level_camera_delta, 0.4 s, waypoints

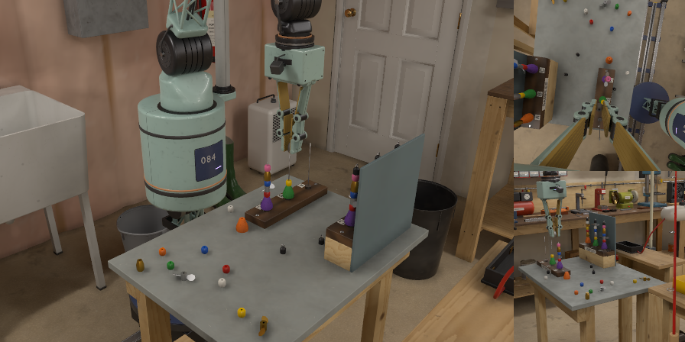R 89 491 1195, 0 100 -2, -73 1 69, 15. Camera 682, 0 43 90, 100 -1 0

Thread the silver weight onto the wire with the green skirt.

R499502519502500500496
